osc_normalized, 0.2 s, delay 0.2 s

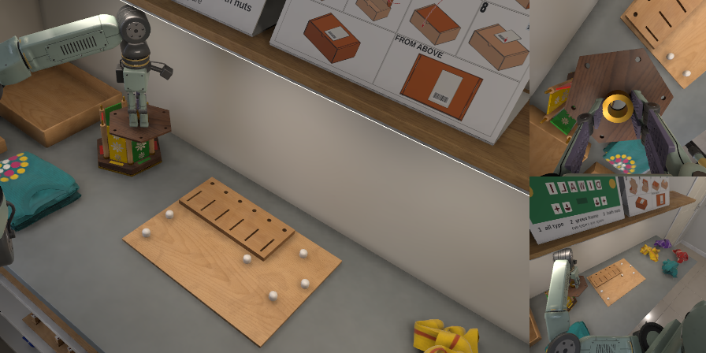R 729 114 208, -1 -1 -100, -74 -67 1, 40. Base. Camera -28 -775 1025, 63 41 -66, 61 -79 9

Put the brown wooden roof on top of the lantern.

[0.075, 0.210, -0.016, 0.007, -0.001, 0.037, 0.51, 0.000, 0.000, 0.000]
